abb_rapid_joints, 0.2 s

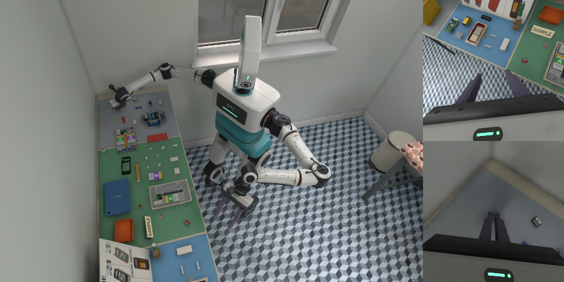R joints 49 73 -55 67 -131 78 88, 425 -733 840, -1 -53 -85, -100 1 0, 9. L joints 94 70 -88 115 -109 75 51, 527 336 982, 50 3 -87, 7 -100 0, 70. Torso joints 348. Base. Camera 950 604 2122, -47 -42 -77, -71 71 5
T_ROB_R: MoveAbsJ [48.8,72.9,-55.5,67.3,-130.8,78.3,88.3], vmax, fine, tool0;
T_ROB_R: g_MoveTo 9.2;
T_ROB_L: MoveAbsJ [94.2,70.1,-88.4,115.2,-109.3,75.1,51.4], vmax, fine, tool0;
T_ROB_L: g_MoveTo 70.0;
Set_torso [348.0];
Set_base [0.0,0.0,0.0];

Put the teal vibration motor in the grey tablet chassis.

T_ROB_R: g_MoveTo 6.2;
